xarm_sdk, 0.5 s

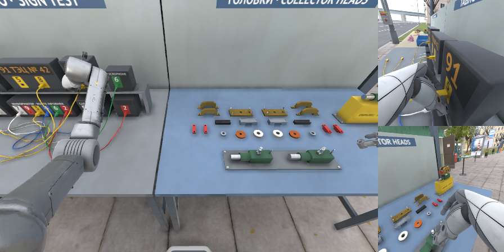R 446 -560 1047, 58 27 -77, 42 -91 0, 15, tips 16 29 122, 18 73 124, 7 47 80, -11 43 71. L 827 532 1006, 61 2 -79, 5 -100 2, 4, tips 17 -36 122, 19 -63 123, 7 -49 67, -11 -46 60. Base. Head 0 46. Camera 129 -1 1435, 70 0 -72, 0 -100 0
right.set_servo_cartesian([446.3, -560.0, 1046.6, 180.0, -40.0, 25.1])
right.set_gripper_position(123)
right.move_thumb(16.1, 28.7, 122.4)
right.move_index(17.7, 72.8, 123.6)
right.move_middle(7.1, 47.1, 79.6)
right.move_ring(-10.8, 43.1, 70.8)
left.set_servo_cartesian([826.8, 532.2, 1006.4, 178.7, -37.7, 3.8])
left.set_gripper_position(32)
left.move_thumb(17.3, -36.1, 121.6)
left.move_index(18.7, -63.3, 123.1)
left.move_middle(7.0, -49.1, 67.3)
left.move_ring(-10.9, -46.4, 59.9)
base.move(0.0, 0.0, 0.0)
head.move(-0.1, 45.9)

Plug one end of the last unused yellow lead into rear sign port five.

right.set_servo_cartesian([468.7, -533.6, 1039.3, 180.2, -39.8, 43.8])
right.set_gripper_position(120)
right.move_thumb(15.7, 28.7, 122.2)
right.move_index(17.6, 72.9, 123.6)
right.move_middle(7.1, 47.1, 79.4)
right.move_ring(-10.8, 43.6, 70.5)
left.set_servo_cartesian([809.9, 532.2, 1023.2, 178.6, -37.8, 3.5])
left.set_gripper_position(48)
left.move_thumb(17.3, -35.1, 121.6)
left.move_index(18.8, -64.2, 123.1)
left.move_middle(7.0, -49.1, 67.2)
left.move_ring(-10.9, -46.4, 59.8)
base.move(0.6, 0.1, -0.1)
